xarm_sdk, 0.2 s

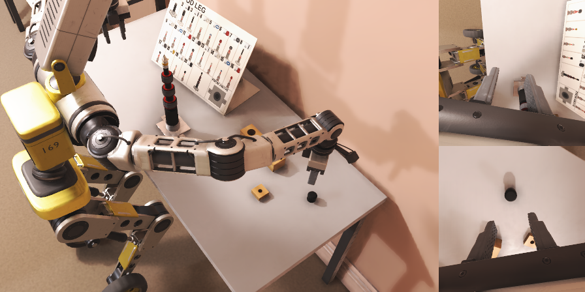R 525 -485 134, -1 0 -100, -80 -60 1, 50. L 273 215 282, -1 0 -100, 98 -19 -1, 40. Base. Camera -117 -929 1186, 35 51 -78, 82 -57 0
right.set_servo_cartesian([525.2, -484.7, 134.3, 179.7, 0.4, -52.9])
right.set_gripper_position(384)
left.set_servo_cartesian([273.0, 214.9, 282.2, -179.7, 0.0, 79.1])
left.set_gripper_position(312)
base.move(0.0, 0.0, 0.0)

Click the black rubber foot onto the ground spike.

right.set_servo_cartesian([532.2, -496.3, 82.2, 180.0, 0.0, -52.9])
left.set_servo_cartesian([273.4, 214.7, 282.0, -179.6, 0.0, 79.1])
